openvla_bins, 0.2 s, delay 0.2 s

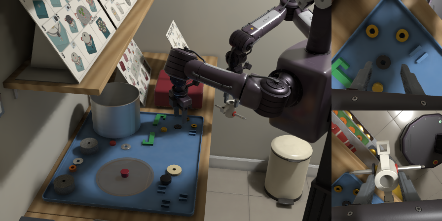R 280 -35 1728, -1 85 52, 72 37 -59, 41. L 64 29 1759, 3 80 60, 52 50 -69, 50. Base. Camera 1008, 1 -85 -52

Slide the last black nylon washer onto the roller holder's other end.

127 128 128 127 186 163 73 128 128 128 128 128 128 116 128 128 128
